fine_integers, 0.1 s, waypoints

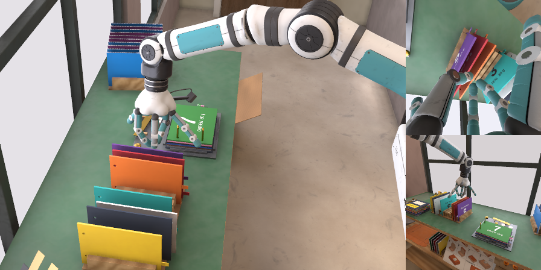R 745 -140 202, -3 21 -98, 38 91 19, 11, tips 0 -14 147, 113 -37 129, 8 11 146, -8 11 146, -113 -37 129. Base. Camera 462 920 1076, 11 -78 -61, -98 -19 6
74494,-14040,20250,-5894,-29970,-3172,1130,0,-1375,14658,11257,-3654,12925,814,1099,14633,-809,1083,14638,-11254,-3676,12911,0,0,0

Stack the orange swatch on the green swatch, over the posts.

75887,-11738,19050,-627,-31341,-525,1101,0,-1370,14673,11232,-3599,12980,812,1113,14632,-749,1031,14644,-11271,-3706,12882,3,-19,1
